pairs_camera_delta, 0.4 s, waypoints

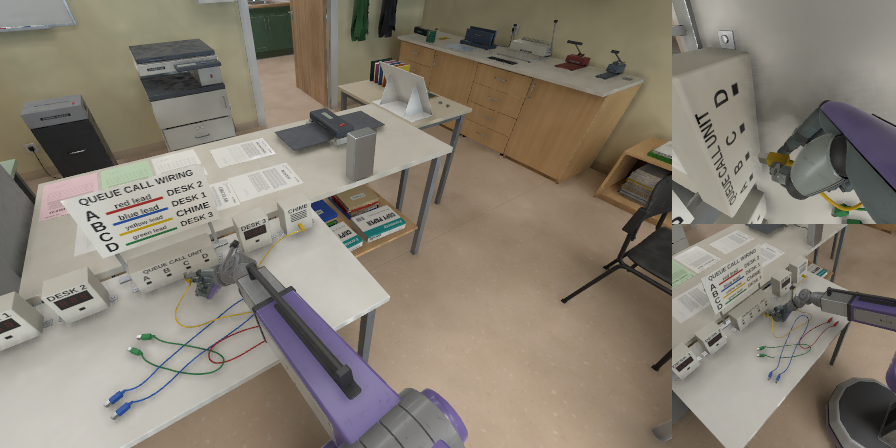R -453 167 957, -99 -7 9, 2 65 76, 0, tips 16 42 121, 16 64 123, 7 33 70, -8 29 64, -17 31 57. Base. Camera 828, 0 -75 -66

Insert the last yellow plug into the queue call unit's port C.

position x=+2 y=-3 z=+23 rotation rx=-9.1 ry=+5.0 rz=+6.0 grip=+1 thumb thumb_x=+2 thumb_y=+19 thumb_z=-9 index index_x=+3 index_y=-18 index_z=-5 middle middle_x=+0 middle_y=+0 middle_z=-1 ring ring_x=+0 ring_y=+0 ring_z=-1 little little_x=+1 little_y=+0 little_z=+1 | base forward=+0 left=+0 turn_left=+0.0
